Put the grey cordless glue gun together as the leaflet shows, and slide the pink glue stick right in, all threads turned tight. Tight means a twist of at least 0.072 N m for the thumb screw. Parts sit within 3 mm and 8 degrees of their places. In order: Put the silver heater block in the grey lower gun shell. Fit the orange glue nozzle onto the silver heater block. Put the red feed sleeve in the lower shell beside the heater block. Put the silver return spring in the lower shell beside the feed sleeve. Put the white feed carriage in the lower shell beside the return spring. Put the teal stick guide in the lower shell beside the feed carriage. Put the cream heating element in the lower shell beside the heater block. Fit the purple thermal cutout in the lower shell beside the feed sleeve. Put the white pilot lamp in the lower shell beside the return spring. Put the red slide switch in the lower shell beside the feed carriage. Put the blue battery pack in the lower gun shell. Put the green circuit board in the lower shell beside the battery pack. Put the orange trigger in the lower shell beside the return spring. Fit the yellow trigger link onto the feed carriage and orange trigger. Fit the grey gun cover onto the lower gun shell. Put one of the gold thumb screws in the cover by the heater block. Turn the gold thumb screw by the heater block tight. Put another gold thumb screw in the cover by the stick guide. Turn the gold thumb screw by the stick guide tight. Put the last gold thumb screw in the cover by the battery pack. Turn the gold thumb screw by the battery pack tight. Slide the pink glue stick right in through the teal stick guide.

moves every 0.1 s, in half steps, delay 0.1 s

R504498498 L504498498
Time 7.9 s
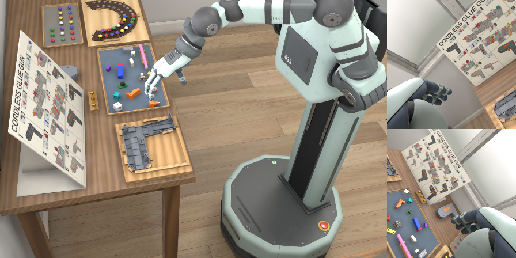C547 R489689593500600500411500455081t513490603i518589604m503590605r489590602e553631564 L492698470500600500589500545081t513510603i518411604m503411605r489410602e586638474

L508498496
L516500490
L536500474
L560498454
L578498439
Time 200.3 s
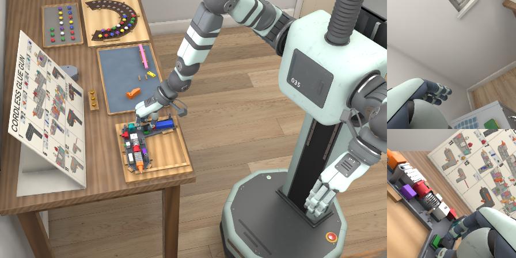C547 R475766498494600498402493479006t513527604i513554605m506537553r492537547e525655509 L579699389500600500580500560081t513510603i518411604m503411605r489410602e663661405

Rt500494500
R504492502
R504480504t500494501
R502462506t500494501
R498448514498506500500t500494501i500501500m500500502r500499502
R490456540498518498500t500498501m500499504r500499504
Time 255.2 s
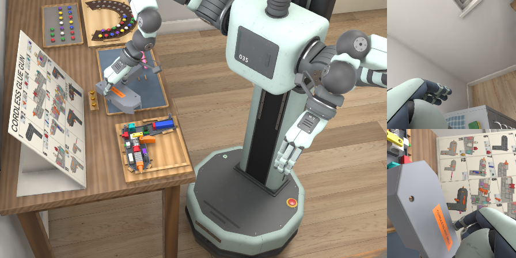C547 R449751524479594528427504432040t514503605i513574607m505538553r492536547e460670580 L565699416500600500567500575081t513510603i518411604m503411605r489410602e644661448

R514500444500516500500e531452386
R514500444502516500500e537462392
R514500446502516502500e541472400
R514500448502516502500e547478406
R516498450502516502500e551482414
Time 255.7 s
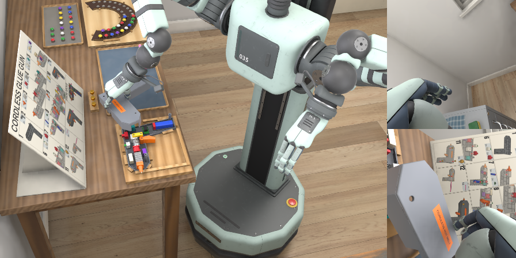C547 R452751509482593532417504444040t514503605i513574607m505538553r492536547e468658551 L565699416500600500567500575081t513510603i518411604m503411605r489410602e644661448

R518498452502518500500e553488420
R520500456504518502500e547498428
R522500458504516502500e544504432
R524500460504516502500e550502436
R524498462502516502500t501534495e556500440
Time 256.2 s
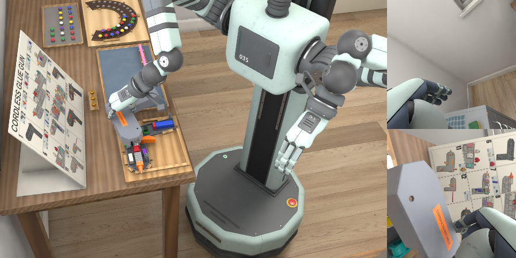C547 R457751497486592538410504458040t514503605i513574607m505538553r492536547e481655531 L565698416500600500567500575081t513510603i518411604m503411605r489410602e644661448

R526500466502516502500e558504444
R528500468504516502500e552512450
R528504472504516502500
R528508474504516502500
R522506482502512502500
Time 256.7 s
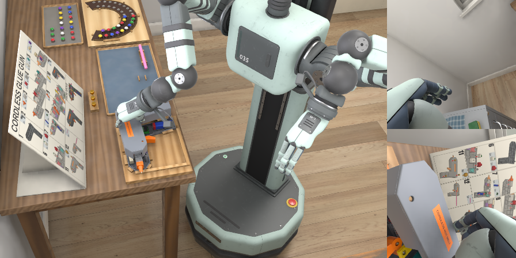C547 R464752488490590543404503472040t514503605i513574607m505538553r492536547e494657518 L566699416500600500567500575081t513510603i518411604m503411605r489410602e644661448

R514504490500506502500
hold
R502500502
hold
hold
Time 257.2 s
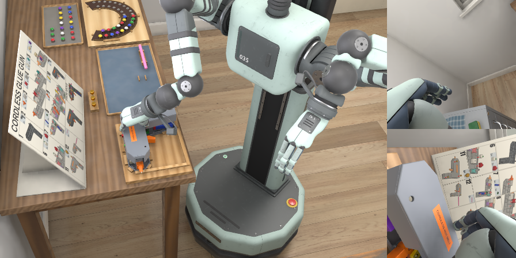C547 R466753486491590543403502476040t514503605i513574607m505538553r492536547e498660513 L565698417500600500567500575081t513510603i518411604m503411605r489410602e644661448

Rt500534495
hold
R498500504
R496500506
hold
hold
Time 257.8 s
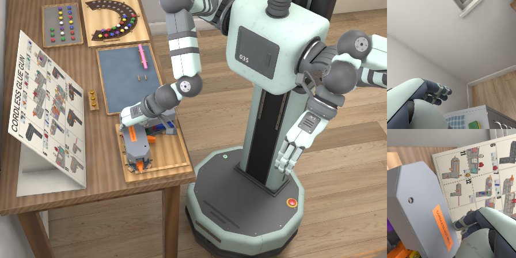C547 R466753486491590543403502476040t513503605i513574607m505538553r492536547e497660514 L565699416500600500567500575081t513510603i518411604m503411605r489410602e644661448

R500498502
hold
R500498502500502500500
hold
R502504504500502500500
R504512504500504500500
R504520502
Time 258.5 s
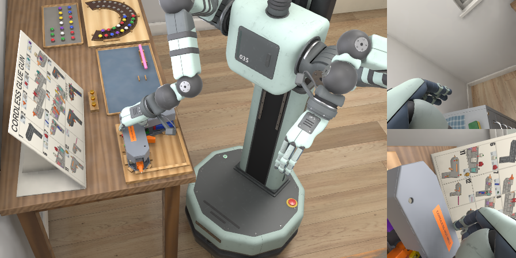C547 R466753486491590544403502477040t513503605i513574607m505538553r492536547e498660513 L565699416500600500567500575081t513510603i518411604m503411605r489410602e644661448

R502526502498502500500
R500528502
R500528504
R500522504
R502514504
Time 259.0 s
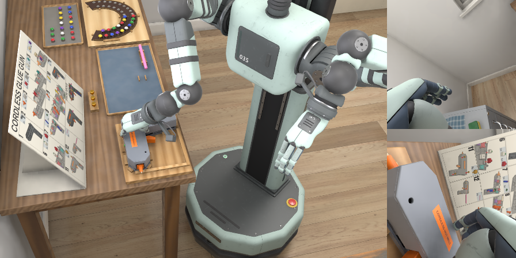C547 R466760486492590543402501478040t513503605i513574607m505538553r492536547e497665511 L565699416500600500567500575081t513510603i518411604m503411605r489410602e644661448

R502506502
R500504502
Rt504534495
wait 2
R500502502
R500500502
hold
R500498504500498498500
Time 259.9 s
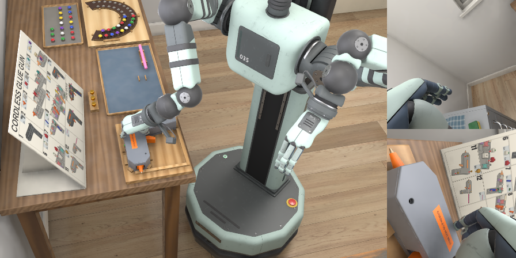C547 R466761486492590543402501478040t512503605i513575607m505538553r492536547e497666510 L565699416500600500567500575081t513510603i518411604m503411605r489410602e644661448

hold
R498498504500496498500
R498498502500498498500
R498500502500502500500
R498500502500504502500
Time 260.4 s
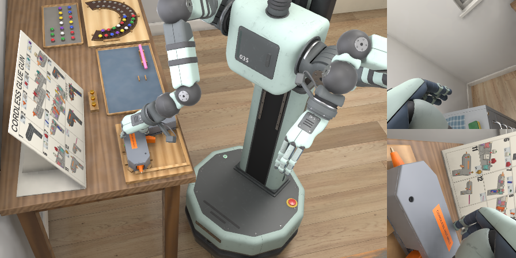C547 R466761486492590543403503477040t514503605i513575607m505538553r492536547e496665511 L565698416500600500567500575081t513510603i518411604m503411605r489410602e644661448

R500500502500504502500
R500500504
R502500504500498498500
hold
R502500504
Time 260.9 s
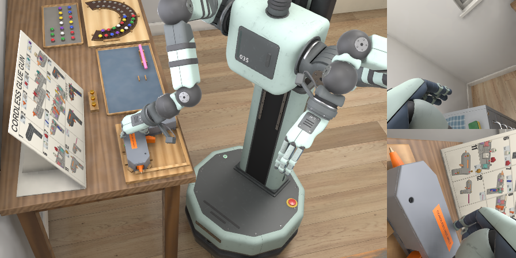C547 R466761486492590544403502478040t513503605i513575607m505538553r492536547e497666510 L565699416500600500567500575081t513510603i518411604m503411605r489410602e644661448

R502500502
R502502500
hold
R500504502
hold
R500504502
hold
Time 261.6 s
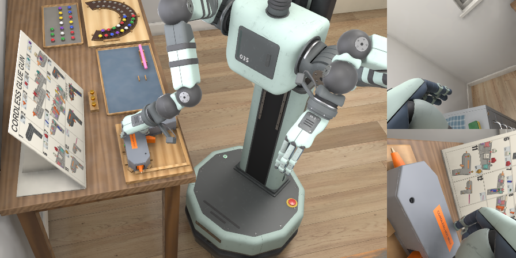C547 R466761486492590544403502478040t513503605i512575607m505538553r492536547e497666510 L565698416500600500567500575081t513510603i518411604m503411605r489410602e644661448

hold
hold
R500502502
R500500502
R500498502
R500498504500496498500
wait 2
R498500502500502500500
R498500502500504502500
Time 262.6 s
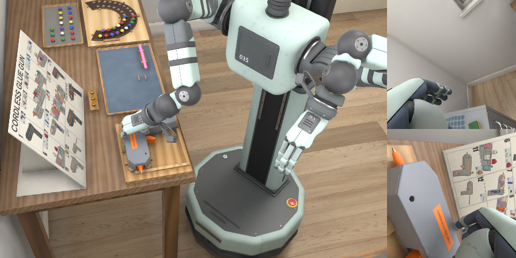C547 R466761486492590543403503476040t514503605i513575607m505538553r492536547e496665511 L565698416500600500567500575081t513510603i518411604m503411605r489410602e644661448

hold
hold
R502500504498498498500
R504500504t501534495
hold
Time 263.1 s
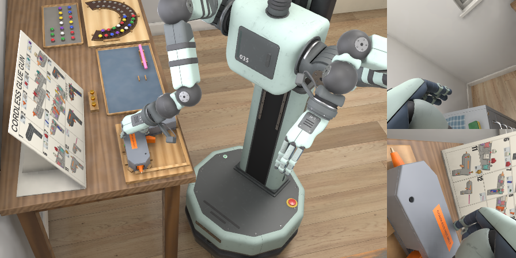C547 R466761486492590543403502477040t514504605i513575607m505538553r492536547e497666510 L565699416500600500567500575081t513510603i518411604m503411605r489410602e644661448

R502500502
R500502500
hold
R500504500500502500500
hold
R500504502
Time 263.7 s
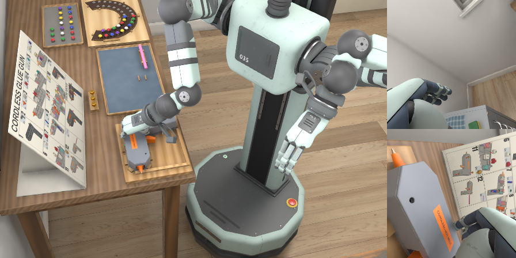C547 R466761486492590543403502477040t513504605i512575607m505538553r492536547e497666510 L566698417500600500567500575081t513510603i518411604m503411605r489410602e644661448

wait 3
R500502502
R500500502
R500498504
R500498504500498498500
R500500506500496498500
R500500506500498500500
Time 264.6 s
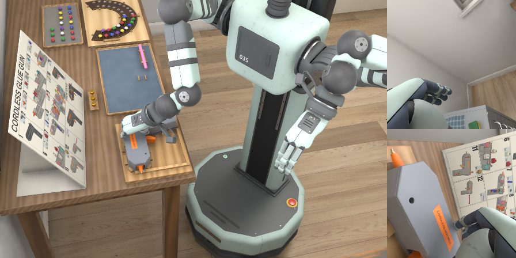C547 R466761486492590543403502477040t513504605i513575607m505538553r492536547e497666510 L565699416500600500567500575081t513510603i518411604m503411605r489410602e644661448

R500500504500502502500
R498500504500504502500
hold
R500500504
R502500502500498498500
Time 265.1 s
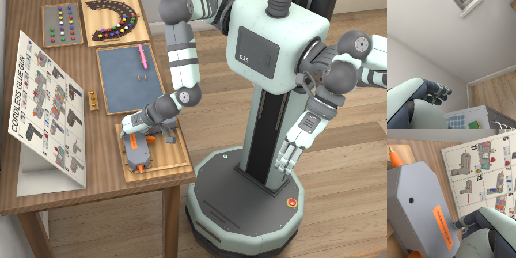C547 R466761486491590543402501478040t513504605i513575607m505538553r492536547e497666510 L566699416500600500567500575081t513510603i518411604m503411605r489410602e644661448

R504500502
hold
R502502502
R500502500
R500502500
R500504500
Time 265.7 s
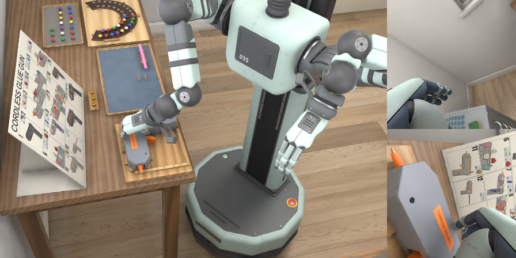C547 R466761486492590543403502477040t513504605i512575607m505538553r492536547e497666510 L565698416500600500567500575081t513510603i518411604m503411605r489410602e644661448

R500506502
R500506502
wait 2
R500500502
R500494502
R500484502500502500500
R500472502
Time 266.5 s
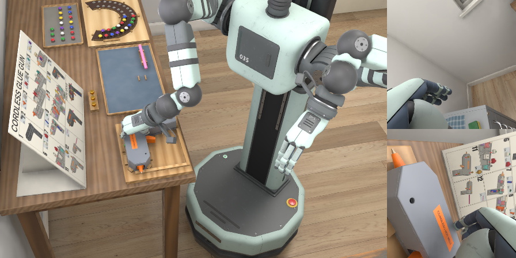C547 R466761486492590543403502477040t513504605i513575607m505538553r492536547e497666510 L565699416500600500567500575081t513510603i518411604m503411605r489410602e644661448

R500464502500500500500
R500466504
R500476504
R500484502
hold
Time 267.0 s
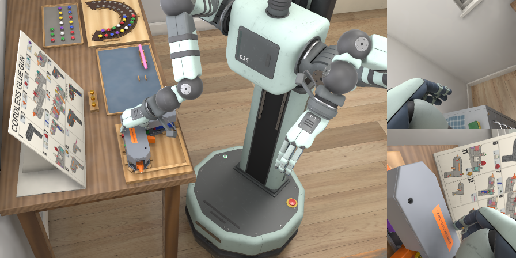C547 R467754486492590543403502478040t513504605i513575607m505538553r492536547e498661513 L566698417500600500567500575081t513510603i518411604m503411605r489410602e644661448

R500496502
hold
hold
R500500504498500500500
R500502504
R500508504496502500500
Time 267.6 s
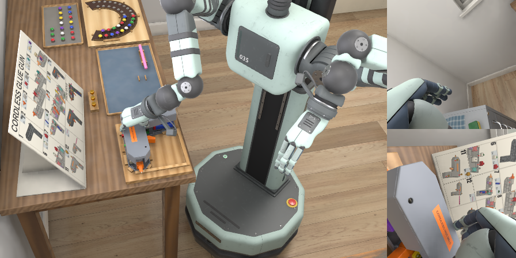C547 R467753486492590543403502478040t513504605i513575607m505538553r492536547e498660513 L565698416500600500567500575081t513510603i518411604m503411605r489410602e644661448

R500518506
R500526506
R500528504
R500526502
R500522502
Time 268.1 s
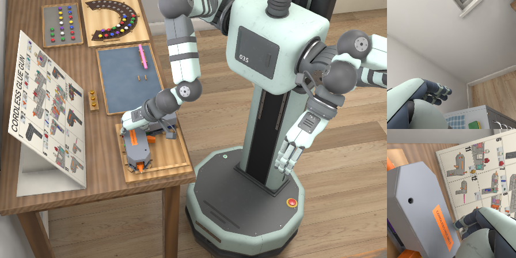C547 R467758486492590542402502479040t513504605i513575607m505538553r492536547e497663512 L565698416500600500567500575081t513510603i518411604m503411605r489410602e644661448

R500514502498500502500
R500508502
hold
hold
hold
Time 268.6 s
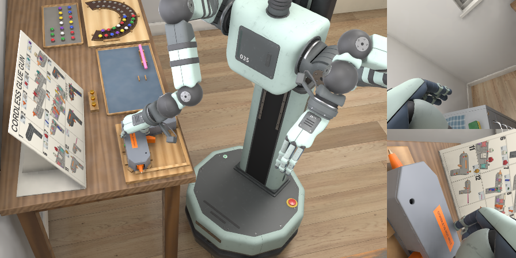C547 R467761486491591541402500479040t512504605i512575607m505538553r492536547e497666510 L566698417500600500567500575081t513510603i518411604m503411605r489410602e644661448

hold
R500502504
R498500504
R498498502502498496500
R498498502502496496500
hold
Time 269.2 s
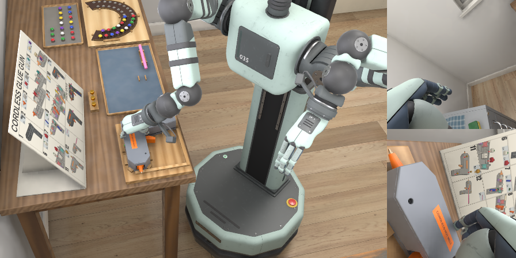C547 R466761486492590542403501478040t513503605i513575607m505538553r492536547e497665510 L565699416500600500567500575081t513510603i518411604m503411605r489410602e644661448

R500498502
R500498500498502500500
R500498500498504502500
hold
R500500504
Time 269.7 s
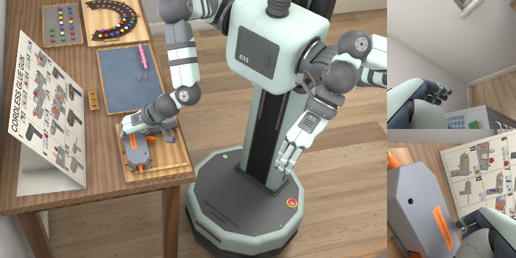C547 R466761485492591541402501478040t513503605i513575607m505538553r492536547e497665510 L565698416500600500567500575081t513510603i518411604m503411605r489410602e644661448

R500500506500498498500
R498500506
Rt503534495
R502500504
hold
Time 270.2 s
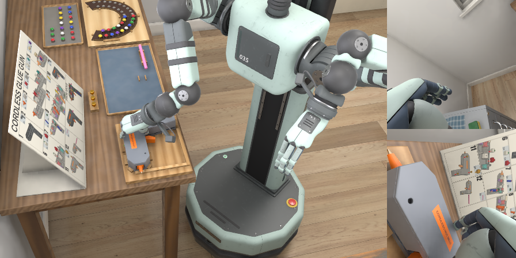C547 R466761486492591541403502478040t513503605i513575607m505538553r492536547e496665511 L565698416500600500567500575081t513510603i518411604m503411605r489410602e644661448

R504502502
R502502502500502500500
R502502502
R502502502500500500500
hold
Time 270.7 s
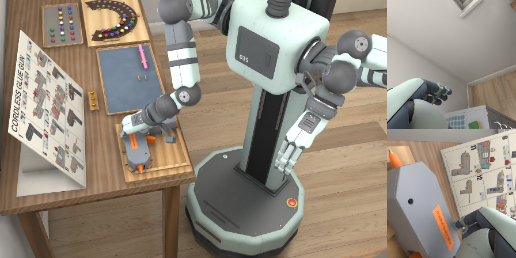C547 R466762486492591541402501478040t513504605i513575607m505538553r492536547e497666510 L565698416500600500567500575081t513510603i518411604m503411605r489410602e644661448

R500502504
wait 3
R500500502t503532495i501470497
Rt503529496i501473498
R500498504t503527497i502475499
R500492504t503524498i502478500
R500484504t502520499i501482500
R502464502t501517499i500485500e498482512
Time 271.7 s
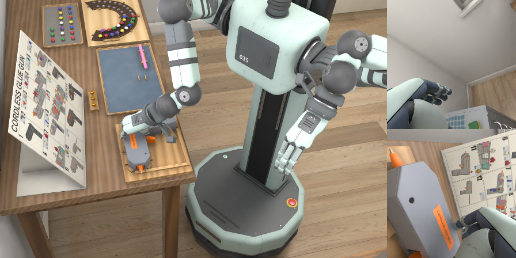C547 R466761486492591542403501478040t514504605i513575607m505538553r492536547e497665510 L565699416500600500567500575081t513510603i518411604m503411605r489410602e644661448

R502450500t501516500i501486501
R506450496t500514500i501488501
R512462490t500511500i501490501
R512478488i501488501
R508492490t500513500i501487501
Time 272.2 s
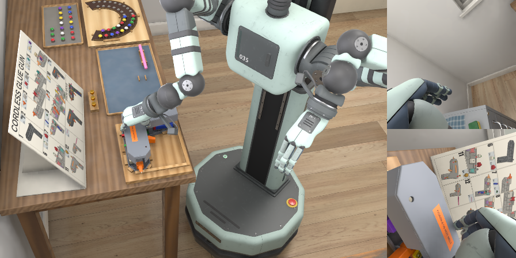C547 R468751485492591541402501478041t514503605i513577607m505538553r492536547e498659514 L565698417500600500567500575081t513510603i518411604m503411605r489410602e644661448

R504498496t500515499i501486500
hold
Rt499514500
Rt500510500i500492501
Rt500505500i500497500r500501500
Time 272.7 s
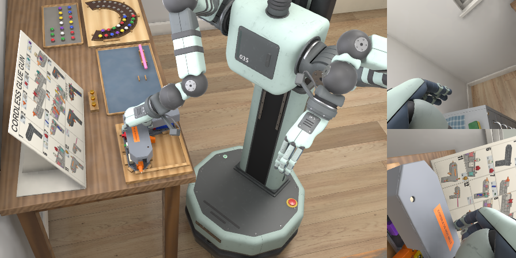C547 R469750483492591542402501478041t514503605i513576607m505538553r492536547e500659513 L565699416500600500567500575081t513510603i518411604m503411605r489410602e644661448

Rt500502500i499500500 B500505495
Rt499500500i500501500m500500502r500500501 B501514486
Rt499499500i500501500m500500503r500499502 B502525475
Rt499501500m500499504r500498503 B504534466
Rt499500500r500499503 B505543458
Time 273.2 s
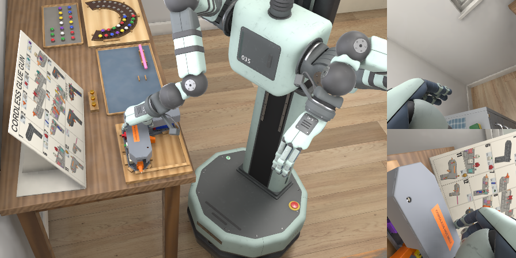C547 R470750484494591541402501482043t513502605i513579606m505537554r492536548e502659512 L564698414500600500569500572081t513510603i518411604m503411605r489410602e644661442

Rt500496500i500502499m500500505r500500505 B506550451
Rm500500505r500499505 B500498502
Rm500500505r500499504
hold
Rr500500501
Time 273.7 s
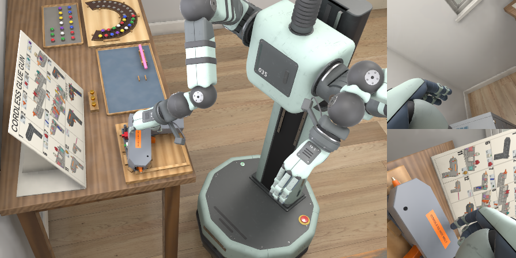C547 R476751479496589544401501489047t513499605i513580606m505537561r492534554e507659512 L564702401499600504575498566081t513510603i518411604m503410605r489410602e643660431

hold
hold
hold
hold
hold
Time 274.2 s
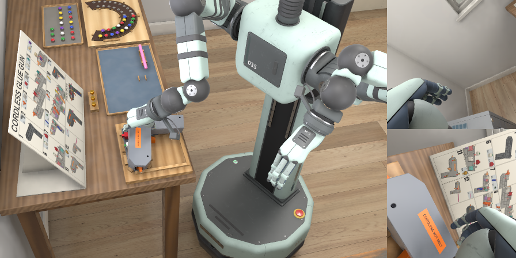C547 R472751481495590543401501487047t513498605i513581605m505537562r492534555e505660510 L562700406500600501573499569081t513510603i518411604m503410605r489410602e643662433

hold
R498500504 L496498504 B500500500
hold
hold
hold
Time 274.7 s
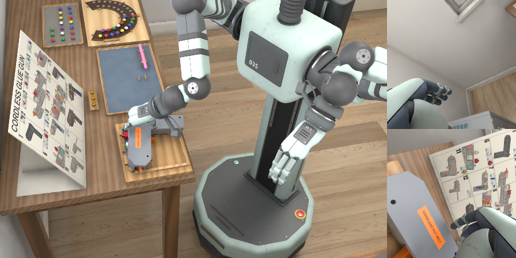C547 R472750483496591542401501487047t513498605i513581605m505537562r492534555e506659510 L562698408500600500573500568081t513510603i518411604m503410605r489410602e644661433

hold
R498498508496500502500t500498500i500501500
R500498506492500506500t500495500i500505500
R502498504484498512500t500494499i500506499
R504496506476498518500e510484508
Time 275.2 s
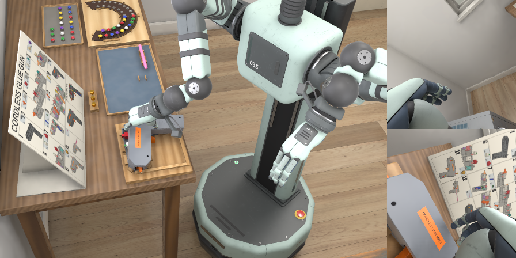C547 R472750483494592540401499487051t513496605i513583605m505537562r492534555e506659511 L562698408500600500573500568081t513510603i518411604m503410605r489410602e644661433

R504496510474498520500e522480504
R504494512474498518500e522484500
R502496508480498514500e512494498
R502500506488500510500
hold
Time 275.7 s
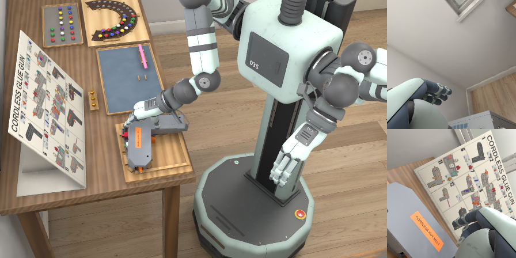C547 R473749484479596520403481487057t513492604i513587605m505537562r492534555e509655512 L562698408500600500573500568081t513510603i518411604m503410605r489410602e644661433

hold
hold
hold
R498502504
R496508504498500500500
R494520504
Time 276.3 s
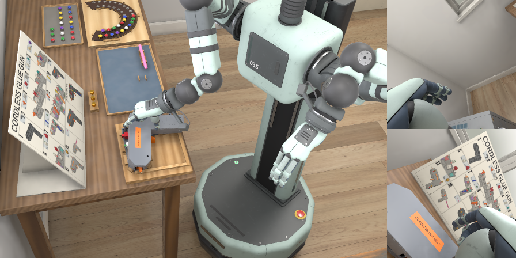C547 R472750484477596518403479488057t513492604i513587605m505537562r492534555e510655511 L562698408500600500573500568081t513510603i518411604m503410605r489410602e644661433

R494528504
R496524504
R496514506
R498506504
R500502504
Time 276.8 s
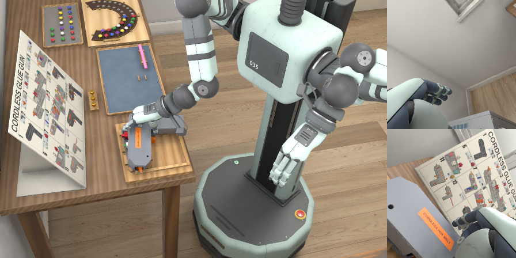C547 R471755485477596518403479488057t513492604i513587605m505537562r492534555e508659509 L562699408500600500573500568081t513510603i518411604m503410605r489410602e644661433

hold
Rt500504501i500496501
Rt500508501i500492501
Rt500511501i500490501
Rt500511500i500490500
Rt500507501i500493501m500500499
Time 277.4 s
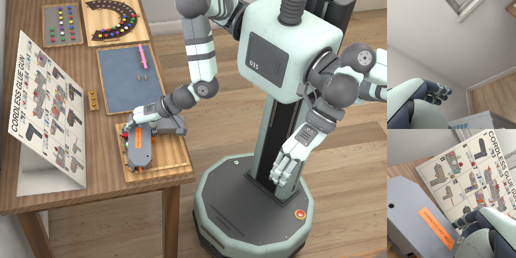C547 R471756485477596518403479488046t513499605i513579606m505537562r492534555e508659509 L562699408500600500573500568081t513510603i518411604m503410605r489410602e644661433

Rt501519500i501481500m500500497r500500498
Rt502533496i503467496
Rt502536494i503465494m500500497r500500498
Ri503465493m500500497r500500498
Rr500500498
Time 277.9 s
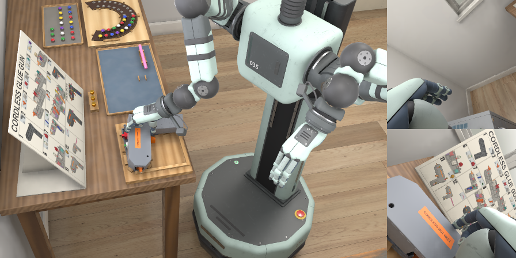C547 R471756485477596518403479488039t513504605i514575606m505537559r492534553e508659509 L562699408500600500573500568081t513510603i518411604m503410605r489410602e644661433

Rm500500497r500500498
Rt503535494r500500498
hold
Rm500500498r500500498
R502494502
R502490502
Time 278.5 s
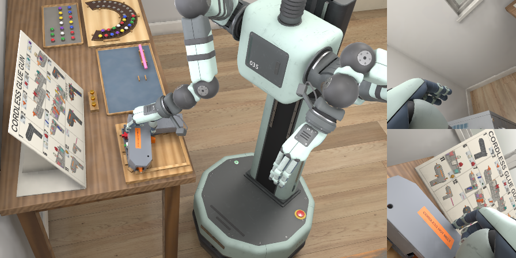C547 R471756485477596518403479488039t512504605i514574606m505537555r492534550e508659509 L562698408500600500573500568081t513510603i518411604m503410605r489410602e644661433

R504484500m500501498r500501498
R504478498
R506476498
R504478500500500498500
R502484502496498494500t504535494r500501499
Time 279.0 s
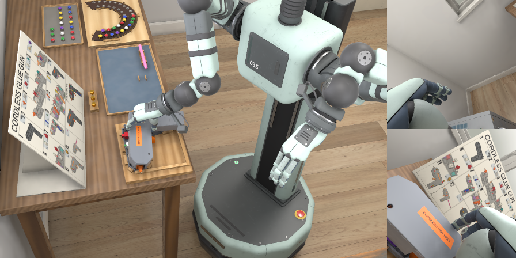C547 R472752484477596518403479488040t513504605i514574606m506538553r492535547e509656511 L562698408500600500573500568081t513510603i518411604m503410605r489410602e644661433

R500488502492494488500
R498490504488490482500
R496490506484488478500
R494490506482488476500
R492492506484490478500
